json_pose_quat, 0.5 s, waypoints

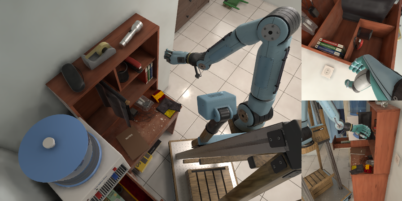R 636 287 448, 87 18 -45, -21 98 -2, 33, tips 15 23 124, 21 71 125, 4 71 125, -12 71 122, -28 73 109. Camera -136 462 1357, 46 -2 -89, -8 -100 -2
{"arm": {"position": [0.636, 0.287, 0.448], "rotation": [0.522, -0.096, 0.846, 0.048], "gripper": 0.033, "thumb": [0.015, 0.023, 0.124], "index": [0.021, 0.071, 0.125], "middle": [0.004, 0.071, 0.125], "ring": [-0.012, 0.071, 0.122], "little": [-0.028, 0.073, 0.109]}}

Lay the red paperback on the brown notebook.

{"arm": {"position": [0.589, 0.365, 0.382], "rotation": [0.639, -0.350, 0.682, 0.067], "gripper": 0.032, "thumb": [0.015, 0.022, 0.125], "middle": [0.004, 0.070, 0.125], "little": [-0.028, 0.074, 0.109]}}
